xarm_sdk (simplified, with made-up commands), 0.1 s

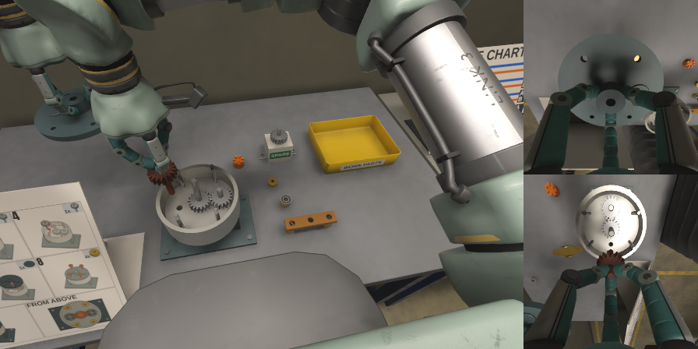R 407 109 251, 0 0 -100, -87 50 0, 5, tips 0 -11 146, 10 6 147, -8 5 146. L 589 275 260, 0 0 -100, 50 -87 0, 33, tips 0 25 145, 22 -12 146, -21 -12 146. Camera 102 -11 576, 60 -12 -79, -18 -98 0
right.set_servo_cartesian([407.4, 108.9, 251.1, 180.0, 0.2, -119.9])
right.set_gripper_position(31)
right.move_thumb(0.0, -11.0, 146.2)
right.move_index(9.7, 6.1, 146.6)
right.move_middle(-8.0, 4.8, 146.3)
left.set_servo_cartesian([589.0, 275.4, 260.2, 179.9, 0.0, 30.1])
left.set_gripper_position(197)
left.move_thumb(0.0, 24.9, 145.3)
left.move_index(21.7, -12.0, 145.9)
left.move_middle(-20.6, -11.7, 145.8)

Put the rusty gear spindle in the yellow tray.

right.set_servo_cartesian([407.1, 108.7, 254.0, 180.0, 0.2, -119.9])
right.set_gripper_position(90)
right.move_thumb(0.0, 8.6, 134.5)
right.move_index(-15.6, -9.5, 127.2)
right.move_middle(16.3, -9.2, 127.9)
left.set_servo_cartesian([588.6, 275.4, 262.5, 180.0, -0.1, 30.1])
left.set_gripper_position(110)
left.move_thumb(2.0, -3.1, 130.3)
left.move_index(-13.3, 11.5, 117.4)
left.move_middle(8.4, 3.4, 127.3)
